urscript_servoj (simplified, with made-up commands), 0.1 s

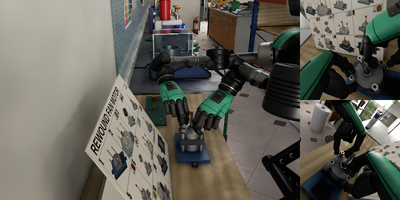R joints 86 34 -71 81 120 -80 -59, 495 -31 953, -15 14 -98, -24 95 18, 18, tips 15 30 125, 24 63 125, 6 63 125, -10 40 66, -22 39 60. L joints 113 25 -99 123 67 -104 145, 434 29 953, 16 -14 -98, -70 -71 -1, 18, tips 15 -30 124, 24 -64 126, 6 -64 125, -10 -40 66, -21 -39 60. Torso joints 211. Base. Camera 573 762 1363, 3 -92 -39, -100 -2 -3
right: servoj([1.5012, 0.5883, -1.2335, 1.4145, 2.1012, -1.3968, -1.0229])
right: rq_move(206)
right: set_thumb([0.015, 0.030, 0.125])
right: set_index([0.024, 0.063, 0.125])
right: set_middle([0.006, 0.063, 0.125])
right: set_ring([-0.010, 0.040, 0.066])
right: set_little([-0.022, 0.039, 0.060])
left: servoj([1.9750, 0.4375, -1.7270, 2.1544, 1.1677, -1.8192, 2.5240])
left: rq_move(206)
left: set_thumb([0.015, -0.030, 0.124])
left: set_index([0.024, -0.064, 0.126])
left: set_middle([0.006, -0.064, 0.125])
left: set_ring([-0.010, -0.040, 0.066])
left: set_little([-0.021, -0.039, 0.060])
set_torso([0.211])
set_base([0.000, 0.000, 0.0000])

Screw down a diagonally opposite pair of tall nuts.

right: servoj([1.5014, 0.5900, -1.2332, 1.4168, 2.1005, -1.3939, -1.0189])
right: rq_move(234)
right: set_thumb([0.015, 0.036, 0.125])
right: set_index([0.024, 0.058, 0.125])
right: set_middle([0.006, 0.060, 0.125])
right: set_little([-0.021, 0.039, 0.060])
left: servoj([1.9764, 0.4444, -1.7268, 2.1584, 1.1647, -1.8140, 2.5136])
left: rq_move(230)
left: set_thumb([0.015, -0.034, 0.124])
left: set_index([0.024, -0.058, 0.125])
left: set_middle([0.006, -0.060, 0.125])
left: set_ring([-0.010, -0.041, 0.066])
left: set_little([-0.022, -0.040, 0.059])
set_base([0.000, 0.000, -0.0002])
